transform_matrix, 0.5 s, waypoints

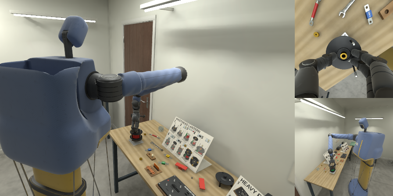R 635 -161 987, 1 0 -100, -99 -11 -1, 41, tips 0 -33 177, 15 31 178, -15 31 178. Base. Camera -682 -696 1780, 90 30 -32, 32 -95 3
matrix: 0.107 -0.994 0.013 0.635 -0.994 -0.107 -0.003 -0.161 0.004 -0.013 -1.000 0.987; gripper: 0.041; thumb: 0.000 -0.033 0.177; index: 0.015 0.031 0.178; middle: -0.015 0.031 0.178
base: 0.000 0.000 0.000

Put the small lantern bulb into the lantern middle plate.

matrix: 0.107 -0.994 0.014 0.634 -0.994 -0.107 -0.003 -0.160 0.004 -0.014 -1.000 1.050; gripper: 0.040; thumb: 0.000 -0.032 0.177; index: 0.015 0.030 0.178; middle: -0.015 0.030 0.178
